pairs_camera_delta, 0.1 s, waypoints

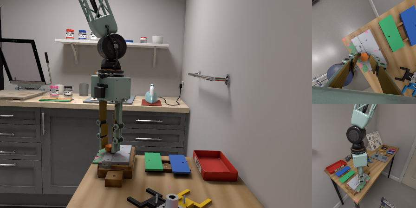R -166 141 896, -5 99 15, 81 13 -57, 48. Base. Camera 368, 4 -99 -15

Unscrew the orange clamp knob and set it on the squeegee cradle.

position x=+0 y=+0 z=+0 rotation rx=-0.7 ry=+15.9 rz=+2.4 grip=-23
